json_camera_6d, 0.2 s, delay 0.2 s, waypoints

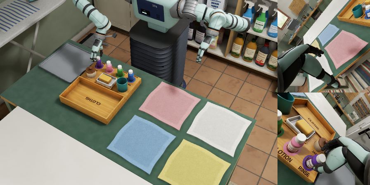R -237 -201 1839, 2 67 74, -52 64 -57, 45, tips 13 10 104, 18 68 105, 3 68 105. L 332 -193 1645, 2 67 74, 53 -64 56, 81, tips 13 10 103, 18 -89 104, 3 -89 105. Base. Camera 1333, -2 -67 -74
{"right": {"position": [-0.237, -0.201, 1.839], "rotation": [0.857, 0.373, -0.357, -0.515, 0.642, -0.567], "gripper": 0.045, "thumb": [0.013, 0.010, 0.104], "index": [0.018, 0.068, 0.105], "middle": [0.003, 0.068, 0.105]}, "left": {"position": [0.332, -0.193, 1.645], "rotation": [-0.851, -0.382, 0.362, 0.526, -0.638, 0.562], "gripper": 0.081, "thumb": [0.013, 0.010, 0.103], "index": [0.018, -0.089, 0.104], "middle": [0.003, -0.089, 0.105]}, "base": [0.000, 0.000, 0.000]}

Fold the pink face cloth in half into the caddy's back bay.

{"right": {"position": [-0.236, -0.205, 1.835], "rotation": [0.852, 0.378, -0.361, -0.523, 0.639, -0.565], "gripper": 0.046, "thumb": [0.013, 0.009, 0.104], "index": [0.018, 0.068, 0.105], "middle": [0.003, 0.068, 0.105]}, "left": {"position": [0.331, -0.193, 1.645], "rotation": [-0.851, -0.381, 0.362, 0.526, -0.638, 0.563], "gripper": 0.081, "thumb": [0.013, 0.010, 0.103], "index": [0.018, -0.089, 0.104], "middle": [0.003, -0.089, 0.105]}, "base": [0.000, 0.000, 0.000]}
